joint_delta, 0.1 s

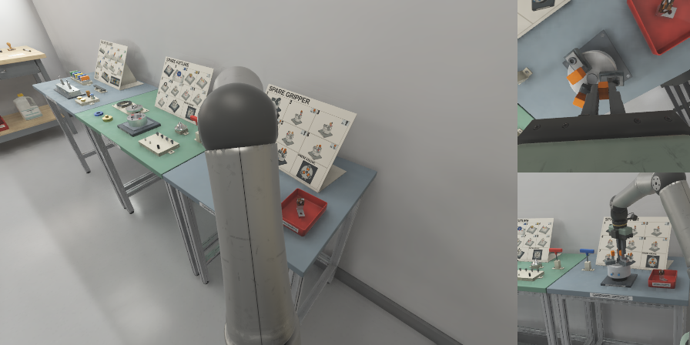R joints 34 23 -12 87 1 65 73, 431 -388 158, 2 -10 -99, -87 48 -7, 15. Torso joints 432. Camera -11 84 607, 51 -60 -61, -76 -65 0

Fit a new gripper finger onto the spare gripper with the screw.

R503502502496506508497485
